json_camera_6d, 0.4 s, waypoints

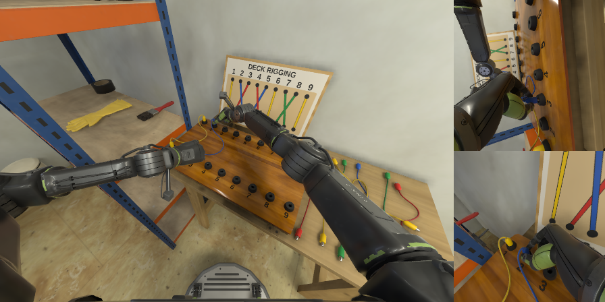R -57 -148 763, -70 40 59, 20 -68 70, 2, tips 19 35 124, 16 59 125, 7 45 62, -10 43 56, -22 42 51. L -127 17 597, -18 -4 98, -97 19 -17, 0, tips 10 -38 123, 15 -62 126, 7 -45 63, -10 -43 56, -22 -42 51. Base. Head 0 46. Camera 526, 0 -69 -72
{"right": {"position": [-0.057, -0.148, 0.763], "rotation": [-0.685, -0.612, -0.396, 0.202, -0.682, 0.703], "gripper": 0.002, "thumb": [0.019, 0.035, 0.124], "index": [0.016, 0.059, 0.125], "middle": [0.007, 0.045, 0.062], "ring": [-0.010, 0.043, 0.056], "little": [-0.022, 0.042, 0.051]}, "left": {"position": [-0.127, 0.017, 0.597], "rotation": [0.181, 0.981, 0.075, -0.966, 0.191, -0.171], "gripper": 0.000, "thumb": [0.010, -0.038, 0.123], "index": [0.015, -0.062, 0.126], "middle": [0.007, -0.045, 0.063], "ring": [-0.010, -0.043, 0.056], "little": [-0.022, -0.042, 0.051]}, "base": [0.000, 0.000, 0.000], "head": [-0.001, 0.800]}

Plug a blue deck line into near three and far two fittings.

{"right": {"position": [-0.057, -0.147, 0.764], "rotation": [-0.686, -0.613, -0.391, 0.204, -0.678, 0.706], "gripper": 0.000, "thumb": [0.024, 0.071, 0.105], "index": [0.023, 0.024, 0.106], "middle": [0.007, 0.045, 0.062], "ring": [-0.010, 0.043, 0.055], "little": [-0.021, 0.042, 0.051]}, "left": {"position": [-0.136, 0.027, 0.605], "rotation": [0.020, 0.999, 0.037, -1.000, 0.020, -0.021], "gripper": 0.000, "thumb": [0.020, -0.070, 0.106], "index": [0.024, -0.022, 0.104], "middle": [0.007, -0.045, 0.063], "ring": [-0.010, -0.044, 0.056], "little": [-0.021, -0.041, 0.051]}, "base": [0.000, 0.000, 0.000], "head": [-0.001, 0.800]}
